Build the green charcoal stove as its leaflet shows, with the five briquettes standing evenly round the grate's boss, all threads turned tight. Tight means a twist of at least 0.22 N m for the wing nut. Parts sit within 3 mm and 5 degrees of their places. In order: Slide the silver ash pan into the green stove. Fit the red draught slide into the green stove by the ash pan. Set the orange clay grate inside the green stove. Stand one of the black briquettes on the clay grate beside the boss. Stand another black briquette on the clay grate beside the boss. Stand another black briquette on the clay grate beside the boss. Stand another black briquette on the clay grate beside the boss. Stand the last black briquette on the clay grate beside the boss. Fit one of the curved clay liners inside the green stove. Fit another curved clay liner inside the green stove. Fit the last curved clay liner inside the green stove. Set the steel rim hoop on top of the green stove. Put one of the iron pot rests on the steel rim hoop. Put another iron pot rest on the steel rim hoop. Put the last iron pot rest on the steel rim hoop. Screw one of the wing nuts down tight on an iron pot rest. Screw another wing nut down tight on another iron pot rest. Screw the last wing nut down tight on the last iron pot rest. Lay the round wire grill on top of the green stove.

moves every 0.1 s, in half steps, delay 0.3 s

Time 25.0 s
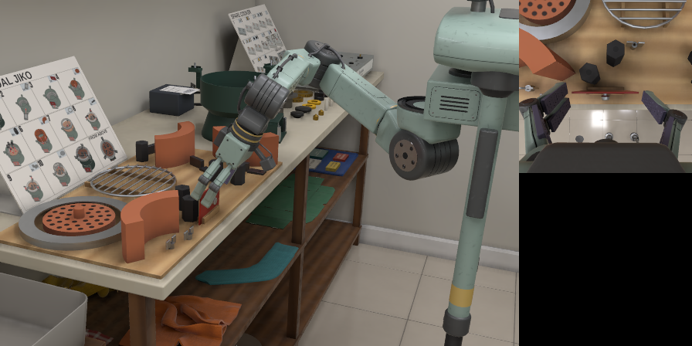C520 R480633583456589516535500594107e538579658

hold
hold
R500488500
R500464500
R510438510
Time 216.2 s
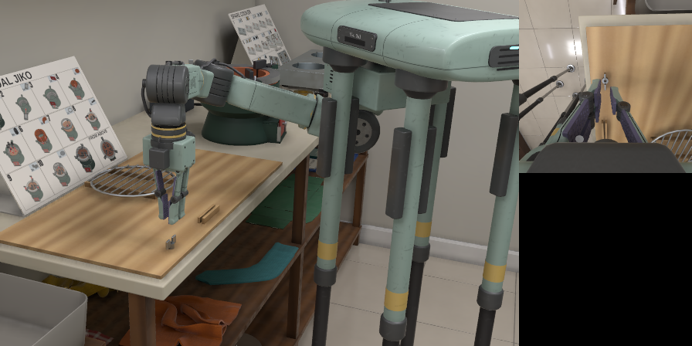C520 R462630546500600500407500537017e474588634

R500536500e496512505
R498530501
R500518500
hold
hold
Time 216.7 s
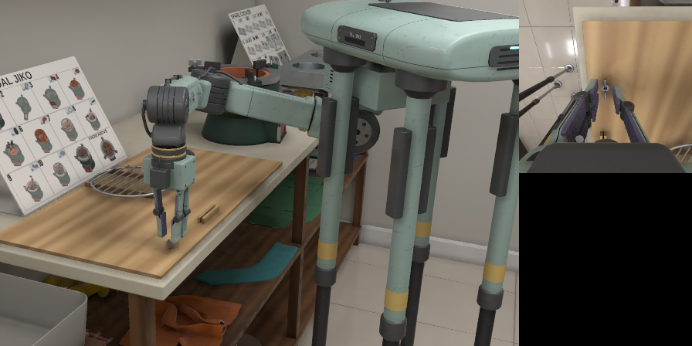C520 R462640546500600500407500536024e473593635

hold
R500498500500500500476
hold
R500500500
hold
hold
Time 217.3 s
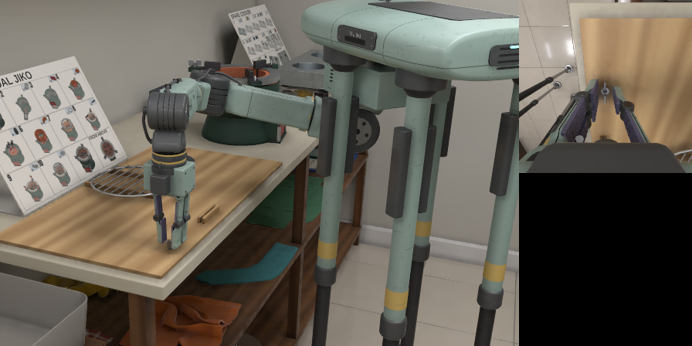C520 R462642546500600500407500536020e473593635

hold
hold
hold
hold
hold
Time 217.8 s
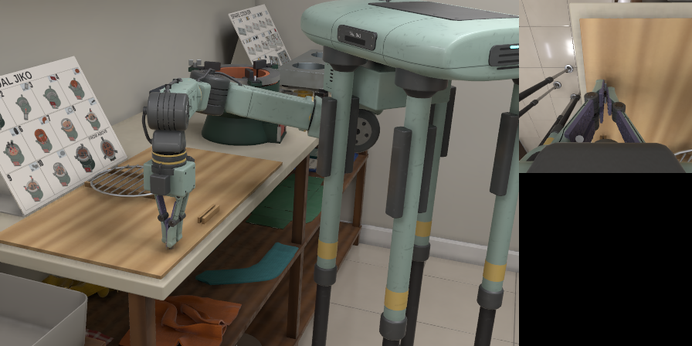C520 R462642546500600500407500536004e473593635

R499486503
R502462506
R507448532500502500500
R515450572500504500500e507472570
R522456603500504500500e510476600
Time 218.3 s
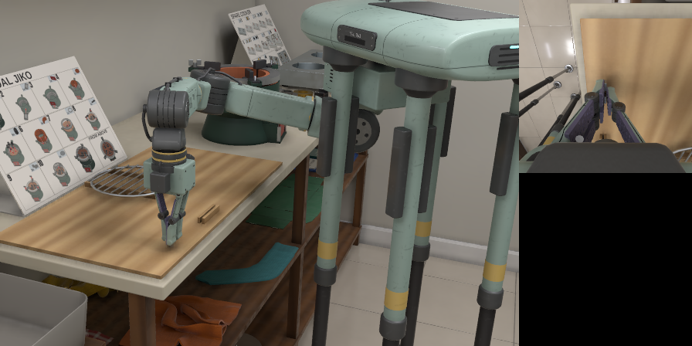C520 R462638546500600500407500536003e473591635

R527460617502506499500e516482608
R529464616e523486608
R528466619502506496500e530488608
R527466617501506497500e536494606
R525464618502506499500e556470610
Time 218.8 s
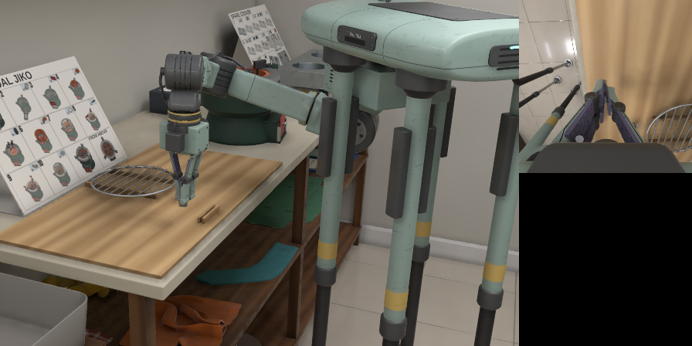C520 R468626572499600499408499540003e477586661

R528464619502506499500e568466606
R528464619503506498500e569484601
R526466616503504498500e571494592
R526466616501504497500e589480591
R527466617501506497500e595488585
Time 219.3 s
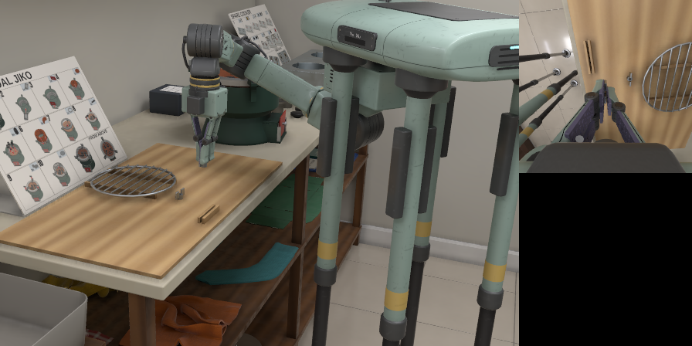C520 R476616608499600499411499545003e492581690

R527464617502506499500e606484577
R526466616502504499500e607490567
R527464617502506499500e616486559
R525464618502506499500e619488550
R525464618502506499500e620486537
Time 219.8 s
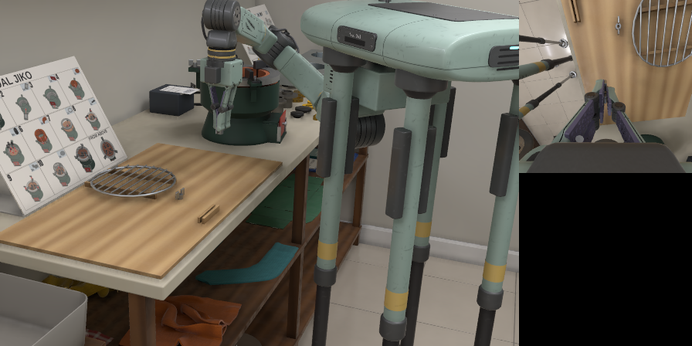C520 R483606640500600499413500549003e519578713

R526466616502504499500e618484523
R526464616502504499500e619476511
R527464617502506499500e609480503
R527464620502506499500e602478493
R527466620500506500500e583490494
